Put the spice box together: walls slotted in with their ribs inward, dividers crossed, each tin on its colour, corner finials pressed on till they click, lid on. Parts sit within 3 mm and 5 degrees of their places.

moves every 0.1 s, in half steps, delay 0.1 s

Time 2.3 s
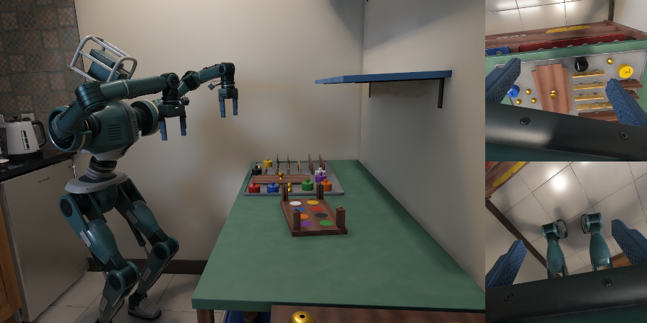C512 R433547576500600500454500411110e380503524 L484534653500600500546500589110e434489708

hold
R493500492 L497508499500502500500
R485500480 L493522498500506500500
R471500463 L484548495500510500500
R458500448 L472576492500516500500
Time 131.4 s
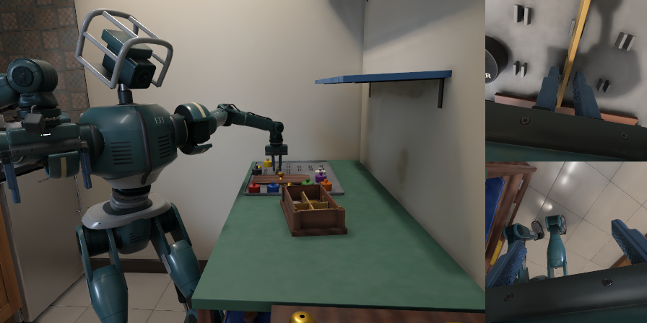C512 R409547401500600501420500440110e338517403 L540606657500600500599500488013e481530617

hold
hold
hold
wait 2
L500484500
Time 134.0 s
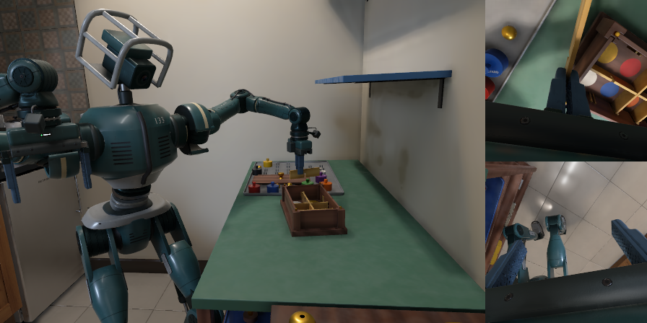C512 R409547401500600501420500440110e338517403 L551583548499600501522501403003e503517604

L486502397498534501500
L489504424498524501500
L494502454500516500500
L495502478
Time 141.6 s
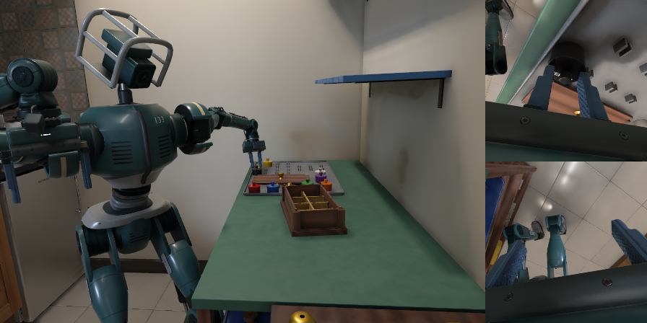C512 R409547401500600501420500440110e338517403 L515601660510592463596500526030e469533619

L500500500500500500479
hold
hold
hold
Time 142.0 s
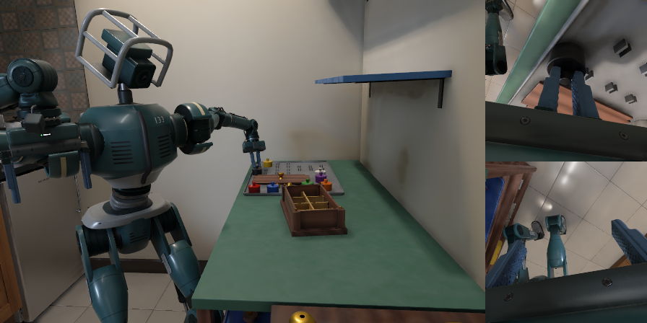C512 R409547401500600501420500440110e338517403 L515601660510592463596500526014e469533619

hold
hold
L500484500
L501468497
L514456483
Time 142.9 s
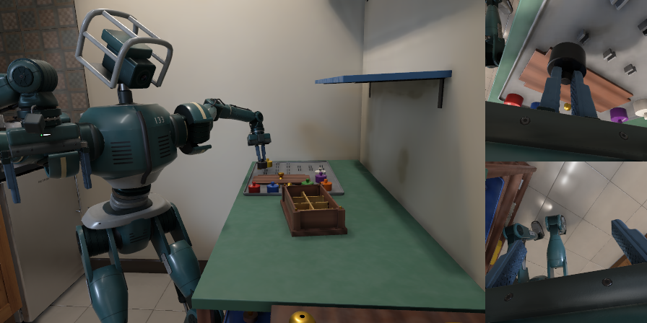C512 R409547401500600501420500440110e338517403 L526590647509593464597500524013e467521618

L573482406499504498500e514466491
L570484402499504498500e520472491
L567488401498504501500e526478490
L564488398498504501500e532482490
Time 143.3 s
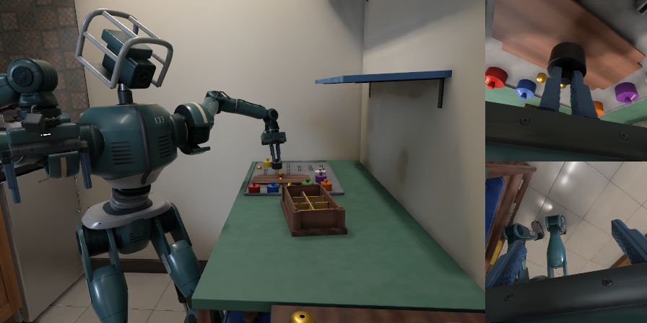C512 R409547401500600501420500440110e338517403 L541587626508593464598500521013e472514616

L562488397499504498500e534480487
L557488396499504498500e538482486
L555486395498506501500e541486485
L550486392500506500500e543488484
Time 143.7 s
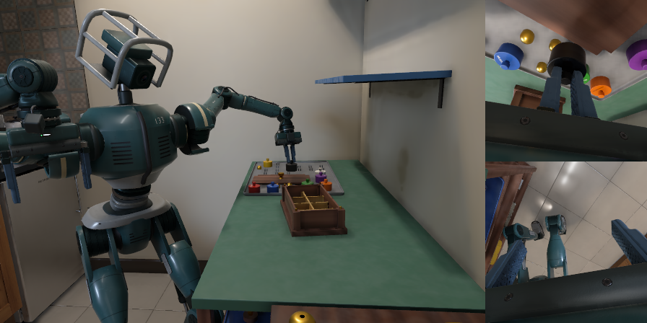C512 R409547401500600501420500440110e338517403 L555584602506593463598500517013e480510613

L547488389499504498500e543490482
L542486386499504498500e544492480
L535486386500506500500e546496479
L531486385498506501500e547498477
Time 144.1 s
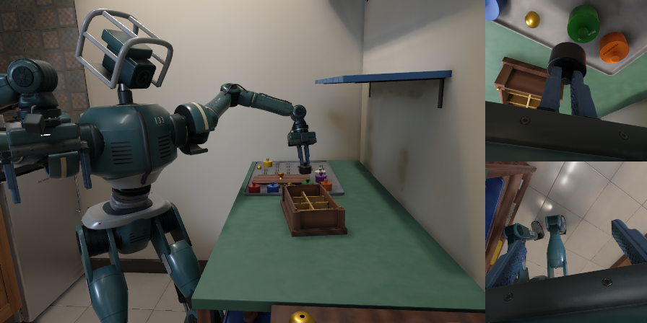C512 R409547401500600501420500440110e338517403 L564581577505593463599500513013e490508609

L526486383498506501500
L517488381500506500500
L511490381499506498500
L504496379497506499500
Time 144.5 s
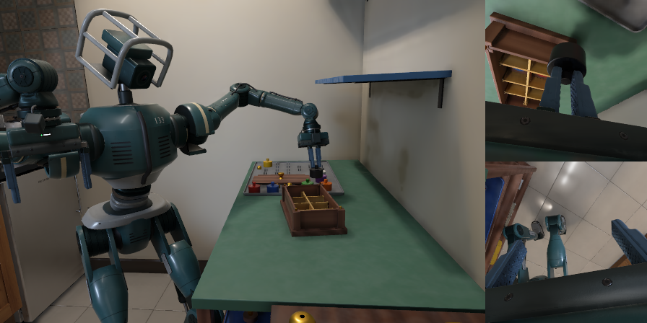C512 R409547401500600501420500440110e338517403 L568578551503593463600500509013e501509603

L497500379498506501500
L489502380500506500500
L484504381500506500500
L478506390
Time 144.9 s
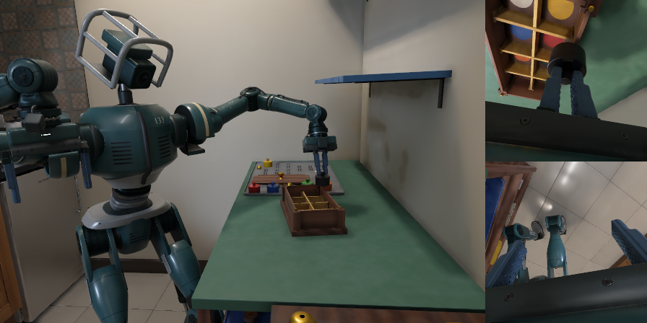C512 R409547401500600501420500440110e338517403 L566579524501593463600500504013e513516596

L473504402498504501500
L477502428
L486502456500502500500
L494500481
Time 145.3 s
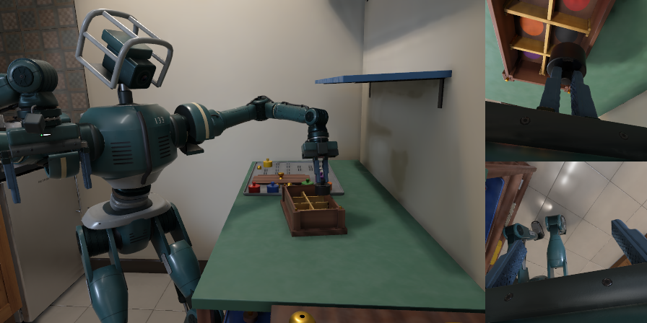C512 R409547401500600501420500440110e338517403 L562579508501593463600500502013e520525591

hold
hold
L497510499
L495522497
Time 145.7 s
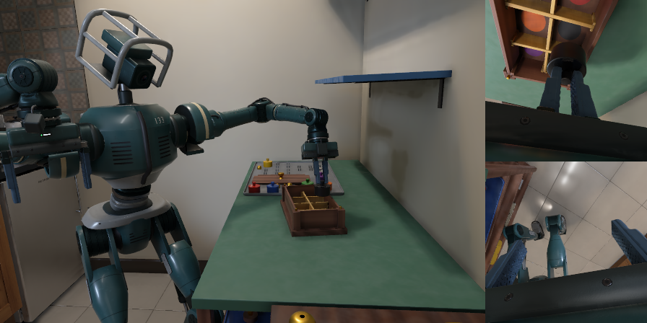C512 R409547401500600501420500440110e338517403 L561580507501593463600500502013e520525590

L495532497
L498538501
L500544500
L500546500
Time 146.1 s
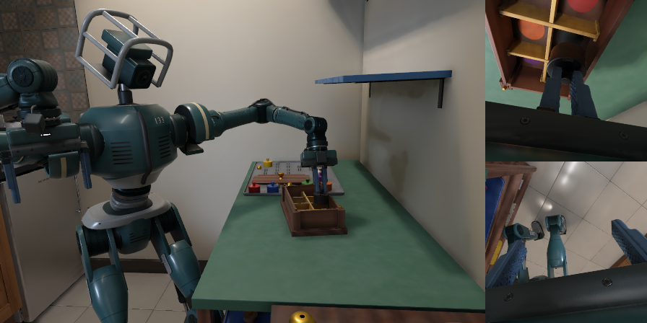C512 R409547401500600501420500440110e338517403 L561589507500593463600500502013e521526590

L500544500
L500536500
L500526500
L501516502
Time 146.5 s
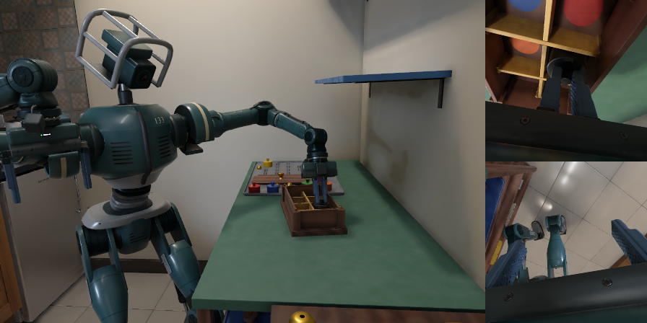C512 R409547401500600501420500440110e338517403 L561597507500593463600500502013e522528589

L500508500
hold
hold
L500500500
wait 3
L500500500500500500510
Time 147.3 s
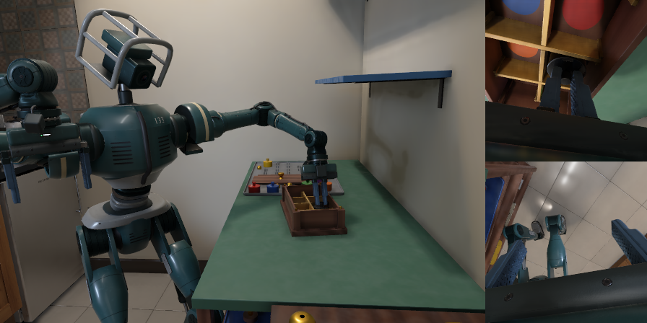C512 R409547401500600501420500440110e338517403 L561597507501593463600500502013e522528589

hold
hold
hold
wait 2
L500484500
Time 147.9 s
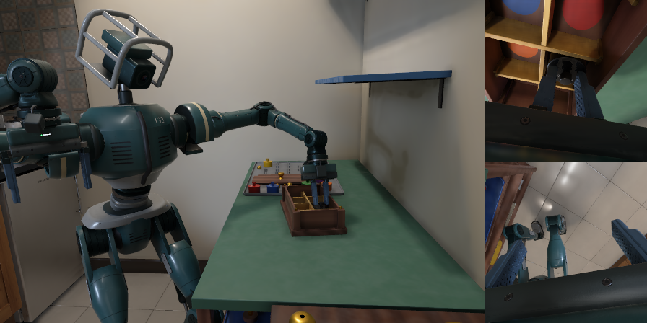C512 R409547401500600501420500440110e338517403 L561597507501593463600500502023e522528589

L495468506500504500500
L480466523500514500500
L459470542500528500503
L439476565500544500500
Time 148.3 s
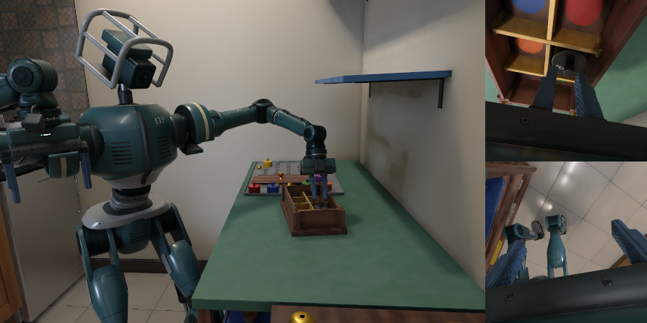C512 R409547401500600501420500440110e338517403 L558591510498593463600500494024e518521592

L425484582500554500500
L417492589500558500500
L416496592501560502504
L414498594501560502500
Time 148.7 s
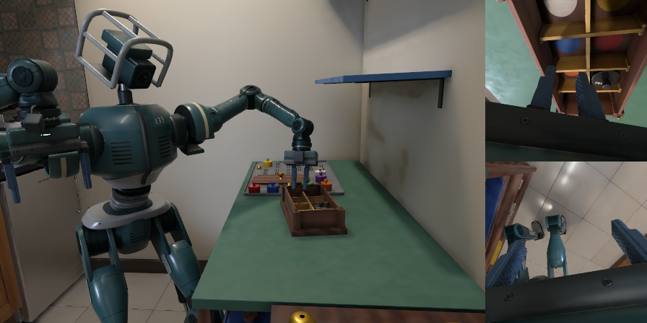C512 R409547401500600501420500440110e338517403 L541588528484593467589499455030e504508601

L414502594501560502500
L416510594501562502500
L417518595501562502500
L420524592502558499500
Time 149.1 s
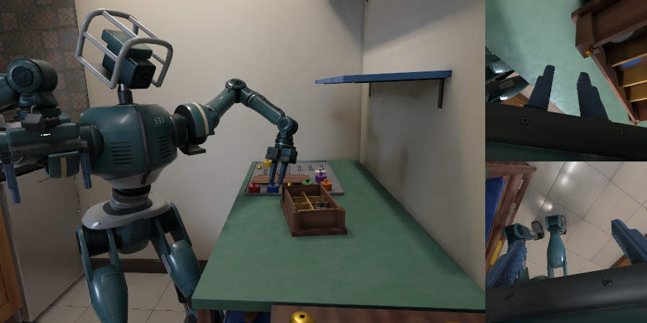C512 R409547401500600501420500440110e338517403 L522590548470593477560499420030e489503607

L426522584502554499500
L446516563503540501500
L469512541501526502500
L486506521
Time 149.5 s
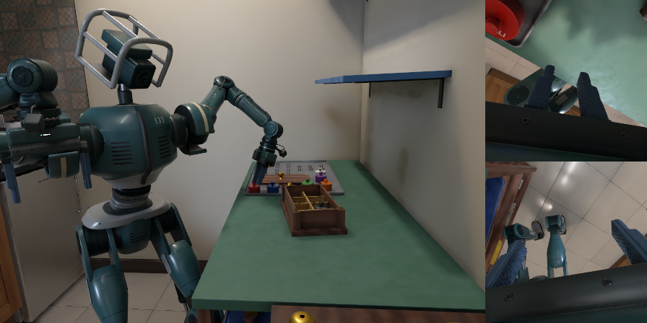C512 R409547401500600501420500440110e338517403 L508594564465593489530500405030e479500609

hold
L500500500
hold
hold
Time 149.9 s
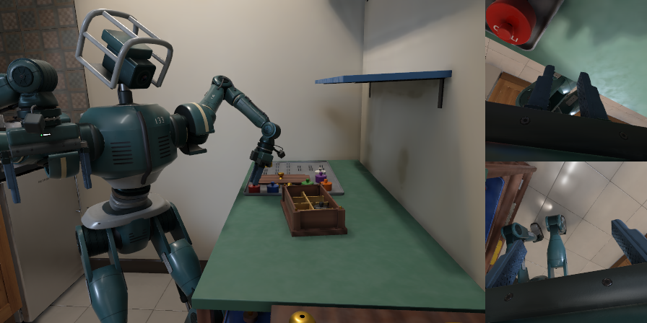C512 R409547401500600501420500440110e338517403 L507594566464593490527500404030e479500609

L500500500
B498502500
B491509500
B482517500
L501502504500502500500 B476523500
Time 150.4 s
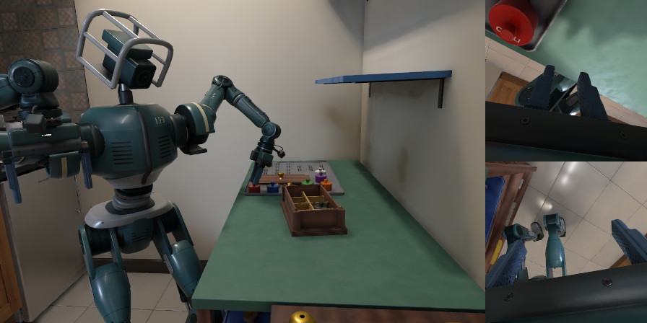C512 R409548404500600501420501440110e339517409 L508594569464593490527500404030e480500615

B474526500
L500500500500500500500 B476524499
B482517499
B491508500
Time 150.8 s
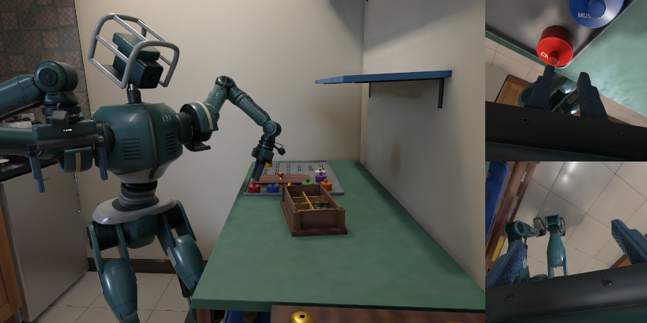C512 R411547420500600500420500440110e340517423 L510594584464593490526500403030e482500629

L499498496
hold
hold
hold
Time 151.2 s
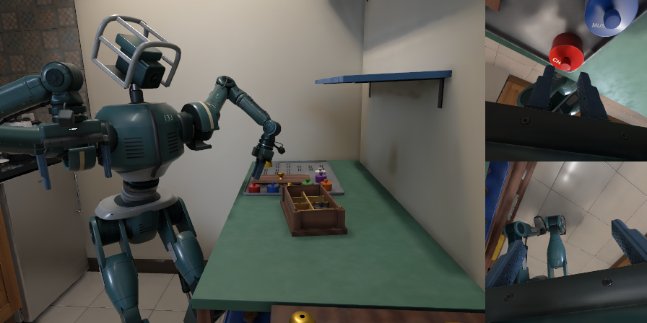C512 R411547421500600501420500440110e341517424 L510594586464593490526500403030e482500629

hold
L496514501
L492526501
L494532500
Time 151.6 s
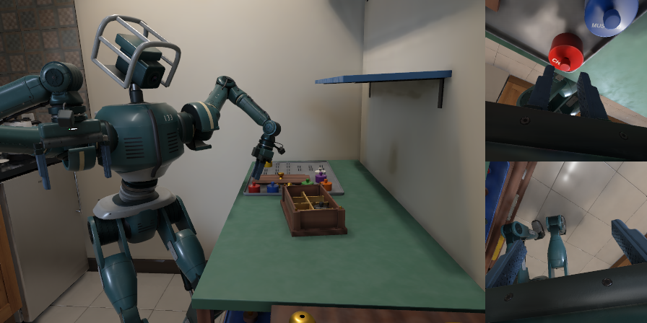C512 R411547421500600501420500440110e341517424 L509596586464593490526500403030e483501629

L496530501
L498518501
hold
L500500500
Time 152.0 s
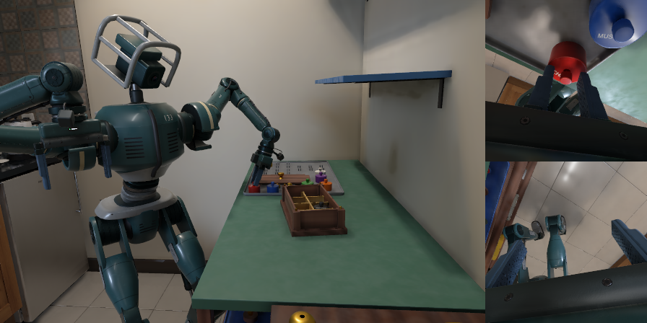C512 R411547422500600501420500440110e341517424 L508601586464593490526500403030e485502629

L501500502500498500479
hold
L500500500500500500500
hold
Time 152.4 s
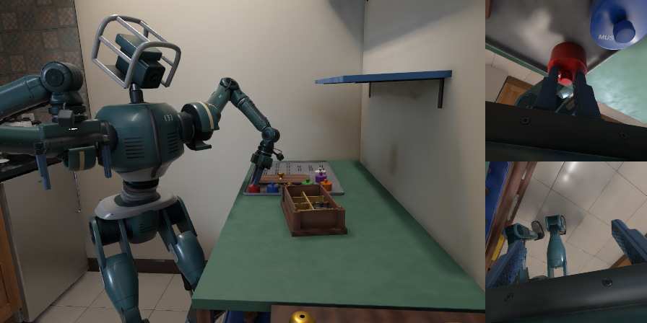C512 R411547422500600501420500440110e341517424 L508601586464593490527500404014e485502629

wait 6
L499500498
hold
hold
hold
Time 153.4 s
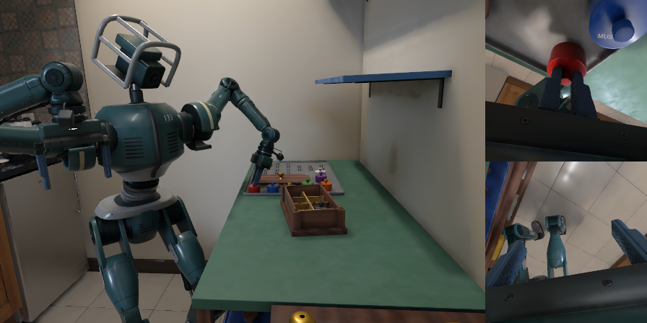C512 R411547421500600501420500440110e341517424 L508601586464593490527500404013e485502629

L500484500
L501466497
L507450489
L518444478500498500500
